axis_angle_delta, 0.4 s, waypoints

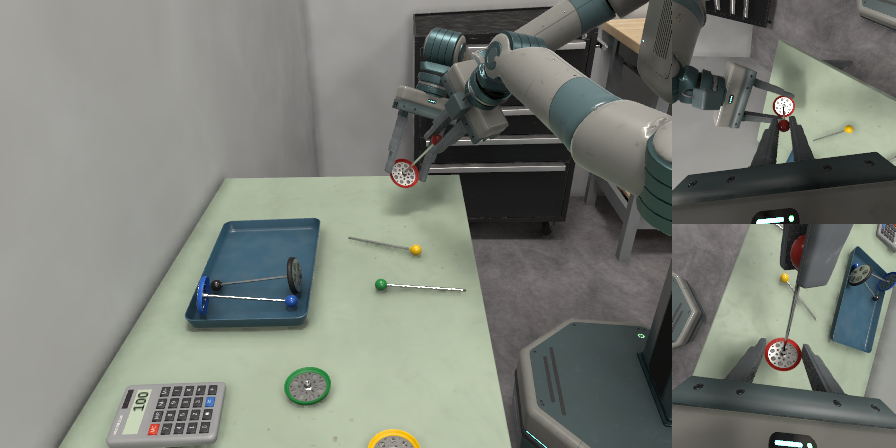R 594 109 99, 27 35 -90, 89 25 37, 66. L 532 181 199, 44 -52 -73, -45 57 -69, 20. Camera 508 1147 609, 20 -83 -52, -98 -19 -7

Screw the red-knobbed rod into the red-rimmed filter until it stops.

right position: 0.1 0.0 0.0; rotation: -0.47 0.51 0.72 1.9; gripper: 5.6
left position: 0.0 -0.1 0.1; rotation: 0.45 -0.53 -0.72 62.7; gripper: 0.0
